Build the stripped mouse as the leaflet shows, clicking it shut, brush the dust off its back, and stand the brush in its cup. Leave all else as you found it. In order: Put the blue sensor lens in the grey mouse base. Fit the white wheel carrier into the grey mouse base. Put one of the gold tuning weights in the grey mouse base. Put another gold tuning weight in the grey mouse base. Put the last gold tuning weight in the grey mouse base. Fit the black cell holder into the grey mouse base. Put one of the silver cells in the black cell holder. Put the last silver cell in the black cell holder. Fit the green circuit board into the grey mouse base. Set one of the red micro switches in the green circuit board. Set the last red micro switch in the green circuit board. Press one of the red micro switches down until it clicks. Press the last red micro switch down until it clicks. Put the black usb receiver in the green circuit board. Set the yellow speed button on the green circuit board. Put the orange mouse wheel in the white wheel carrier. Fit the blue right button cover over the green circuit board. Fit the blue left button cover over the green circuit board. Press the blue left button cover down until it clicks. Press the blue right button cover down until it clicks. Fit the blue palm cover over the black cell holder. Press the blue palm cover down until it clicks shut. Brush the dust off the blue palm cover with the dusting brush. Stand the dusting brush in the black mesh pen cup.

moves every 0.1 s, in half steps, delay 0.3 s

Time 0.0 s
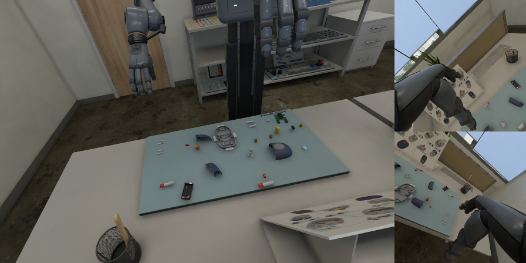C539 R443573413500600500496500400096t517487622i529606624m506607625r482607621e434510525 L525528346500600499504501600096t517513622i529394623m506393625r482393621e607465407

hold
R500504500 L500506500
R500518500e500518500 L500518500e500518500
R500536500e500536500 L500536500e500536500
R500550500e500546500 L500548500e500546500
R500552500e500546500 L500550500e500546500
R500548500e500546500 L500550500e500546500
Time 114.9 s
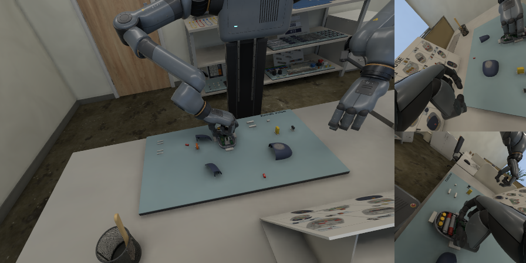C539 R508621387509600502600491496007t517529608i525561610m506544567r487541560e430532444 L586597354501600499574500568004t518468608i525439609m506457574r487460567e663518430

R506472486501514501500r500500503
R511476477503524500500
R514482472503530500500m500500501
R515486467504532501500
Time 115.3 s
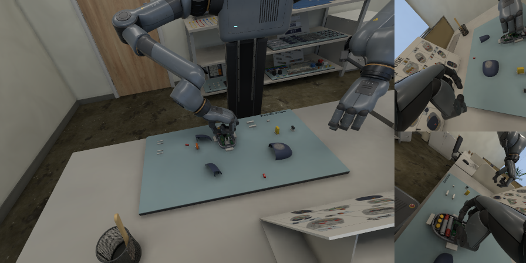C539 R508618386509600502599491493005t517531608i525562609m506544574r487540565e430531444 L586597354501600499574500568004t518468608i525439609m506457574r487460567e663518430

R515492467504534501500
R514494466503536500500
R514494466503536500500e507498487
R515496465504536499500e508502486
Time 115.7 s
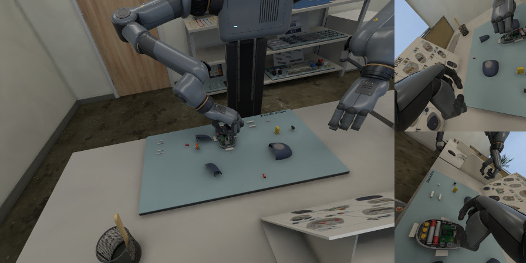C539 R511614380509600503595493471004t517531608i525562609m506544575r487540567e430529443 L586597354501600499574500568004t518468608i525439609m506457574r487460567e663518430

R518498462504540499500e510514487
R518498462504542499500e510530493
R521498456504548499500e513546496
R521500450503552497500e518560496
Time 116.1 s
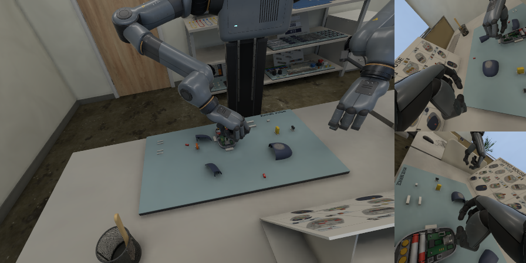C539 R514613372510599504585494447004t517531608i525562609m506544575r487540567e432529440 L586596354501600499574500568004t518468608i525439609m506457574r487460567e663518430

R522504446504554496500e525568494
R522506446504556496500e534570491
R522506446504556496500
R524508448503558494500
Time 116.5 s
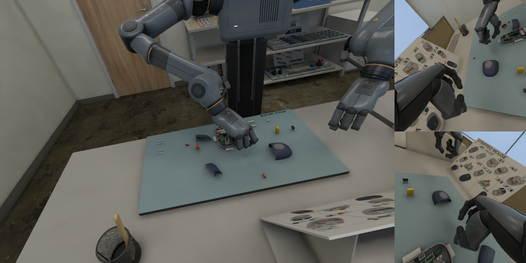C539 R519613363513599505561496421004t517531608i525562609m506544575r487540567e435537439 L586597354501600499574500568004t518468608i525439609m506457574r487460567e663518430

R524512448503558494500
R522518449503556494500
R522522449501552496500
R521528453501548496500
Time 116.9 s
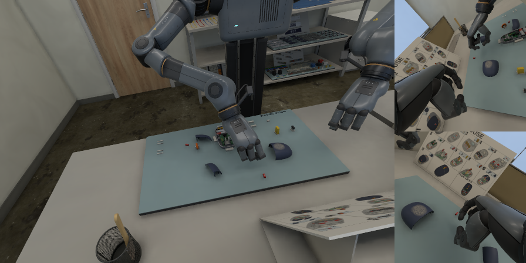C539 R524615351518598503524498403004t517531608i525562609m506544575r487541567e443551436 L586597354501600499574500568004t518468608i525439609m506457574r487460567e663518430

R514530466500538497500
R508530480499524499500e535518490
R503522491
R500512497500504500500
